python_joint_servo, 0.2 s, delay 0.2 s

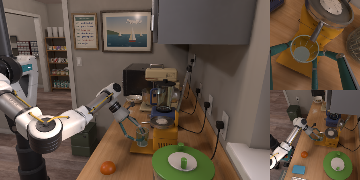R joints 62 24 -68 100 -152 88 -22, 654 -9 73, 65 -4 -76, -7 -100 0, 42, tips 0 -72 198, 3 2 197, -6 2 198. Torso joints 458. Camera 689 -831 571, -9 96 -27, 100 9 0
arm.servo_j([1.084, 0.426, -1.192, 1.738, -2.660, 1.533, -0.382])
arm.gripper.move(0.042)
arm.move_thumb(0.000, -0.072, 0.198)
arm.move_index(0.003, 0.002, 0.197)
arm.move_middle(-0.006, 0.002, 0.198)
torso.move(0.458)

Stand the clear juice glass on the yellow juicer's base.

arm.servo_j([1.081, 0.429, -1.193, 1.735, -2.660, 1.527, -0.383])
arm.gripper.move(0.034)
arm.move_thumb(0.000, -0.067, 0.198)
arm.move_index(0.002, 0.001, 0.197)
arm.move_middle(-0.002, -0.003, 0.197)
